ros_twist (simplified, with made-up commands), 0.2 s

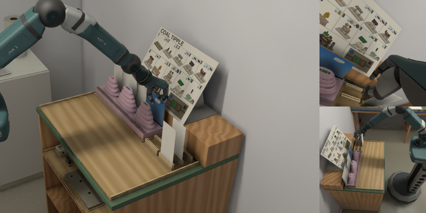R 731 -33 229, 8 4 -100, 99 -14 8, 10, tips 15 29 124, 15 65 125, 7 43 74. Camera -8 -1338 1161, 42 73 -54, 89 -46 7

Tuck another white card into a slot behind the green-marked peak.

twist: {linear: {x: -0.023, y: -0.267, z: -0.010}, angular: {x: -0.11, y: 0.03, z: -0.27}}
gripper: {position: 0.011}
thumb: {thumb_x: 0.000, thumb_y: 0.000, thumb_z: 0.000}
index: {index_x: 0.000, index_y: 0.000, index_z: 0.000}
middle: {middle_x: 0.000, middle_y: 0.000, middle_z: 0.000}
